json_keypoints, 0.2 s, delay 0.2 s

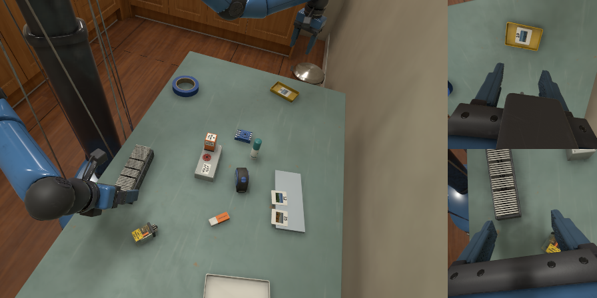R 433 64 128, -39 40 -83, 56 82 14, 86. L 97 812 236, 0 0 -100, 86 50 0, 57. Base. Camera 822 127 773, -53 31 -79, 38 92 11
{"right": {"points": [479.2, 15.5, 227.8, 403.5, 20.9, 120.9, 462.3, 107.3, 135.7]}, "left": {"points": [97.8, 812.1, 355.8, 130.8, 831.5, 235.7, 64.2, 792.7, 235.9]}, "base": [0.0, 0.0, 0.000]}

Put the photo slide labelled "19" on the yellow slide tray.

{"done": true}
